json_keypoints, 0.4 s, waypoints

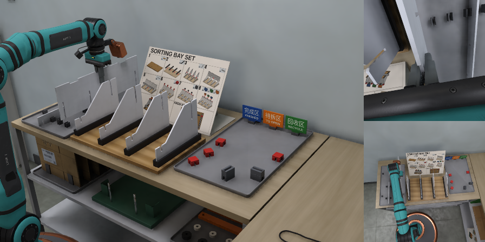R 639 -19 164, 0 1 -100, 19 98 1, 4. Base. Camera -789 -1164 827, 79 42 -44, 45 -89 -5
{"arm": {"points": [639.0, -19.9, 284.0, 636.7, -30.9, 163.9, 641.3, -7.2, 164.1]}, "base": [0.0, 0.0, 0.000]}

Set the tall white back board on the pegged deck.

{"arm": {"points": [635.2, -32.9, 363.6, 633.9, -42.0, 243.5, 636.4, -22.2, 243.7]}, "base": [0.1, 0.1, 0.000]}
